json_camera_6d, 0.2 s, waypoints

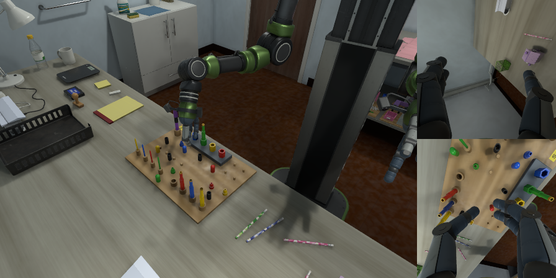R -63 -2 923, 1 75 66, 23 -65 73, 24, tips 0 -21 146, 12 20 147, -12 20 147. L 368 51 505, -51 84 -19, 31 39 87, 126, tips 0 75 145, 12 -74 147, -12 -74 147. Base. Camera 775, -1 -76 -65
{"right": {"position": [-0.063, -0.002, 0.923], "rotation": [-0.972, -0.144, 0.184, 0.233, -0.645, 0.727], "gripper": 0.024, "thumb": [0.000, -0.021, 0.146], "index": [0.012, 0.020, 0.147], "middle": [-0.012, 0.020, 0.147]}, "left": {"position": [0.368, 0.051, 0.505], "rotation": [-0.799, -0.386, 0.462, 0.315, 0.387, 0.867], "gripper": 0.126, "thumb": [0.000, 0.075, 0.145], "index": [0.012, -0.074, 0.147], "middle": [-0.012, -0.074, 0.147]}, "base": [0.000, 0.000, 0.000]}

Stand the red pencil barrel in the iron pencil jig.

{"right": {"position": [-0.088, 0.075, 0.871], "rotation": [-0.979, -0.120, 0.167, 0.205, -0.656, 0.726], "gripper": 0.024, "thumb": [0.000, -0.021, 0.146], "index": [0.012, 0.019, 0.147], "middle": [-0.012, 0.020, 0.147]}, "left": {"position": [0.369, 0.051, 0.506], "rotation": [-0.798, -0.386, 0.462, 0.315, 0.387, 0.867], "gripper": 0.126, "thumb": [0.000, 0.075, 0.145], "index": [0.012, -0.074, 0.147], "middle": [-0.012, -0.074, 0.147]}, "base": [-0.001, 0.000, 0.000]}
